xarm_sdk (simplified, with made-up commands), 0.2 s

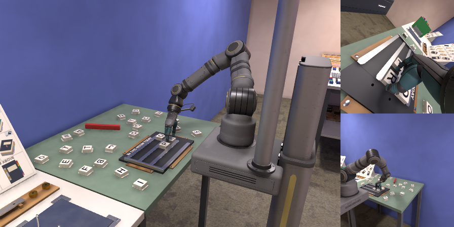R 363 -39 35, 0 0 -100, 1 100 0, 30, tips 13 9 104, 13 69 106, 5 36 62. Base. Camera -128 996 587, 40 -84 -35, -90 -44 3
arm.set_servo_cartesian([362.9, -39.0, 35.2, 179.9, -0.1, 179.6])
arm.set_gripper_position(321)
arm.move_thumb(12.6, 9.4, 104.4)
arm.move_index(12.9, 68.7, 105.6)
arm.move_middle(5.4, 36.3, 62.0)
base.move(0.0, 0.0, 0.0)

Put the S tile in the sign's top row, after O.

arm.set_servo_cartesian([355.3, -58.7, 54.0, 179.6, -2.8, 175.1])
arm.set_gripper_position(323)
arm.move_thumb(12.7, 9.8, 104.4)
arm.move_index(12.9, 68.9, 105.6)
arm.move_middle(5.4, 36.3, 62.1)
base.move(-0.1, 0.0, 0.0)
